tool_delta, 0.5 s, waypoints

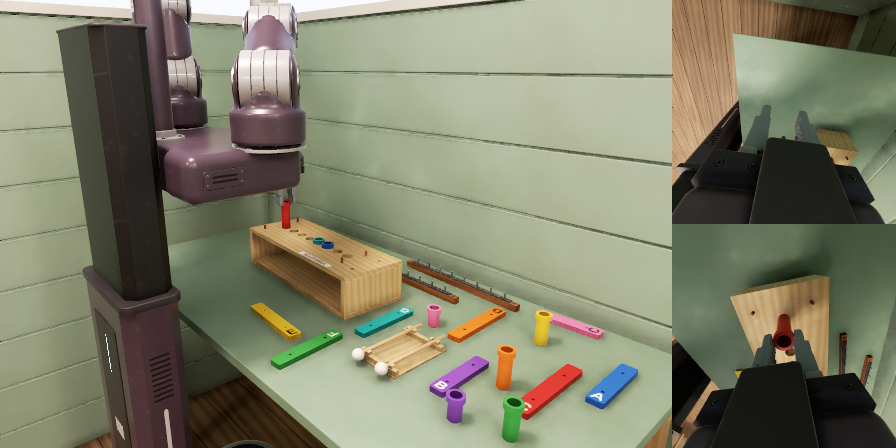R -139 352 1359, -1 100 1, 80 0 60, 29. L -463 282 1429, 0 100 0, 80 0 59, 37. Base. Camera 1298, 0 30 95, 100 0 0

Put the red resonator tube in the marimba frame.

R499500551499500501471 L500500500
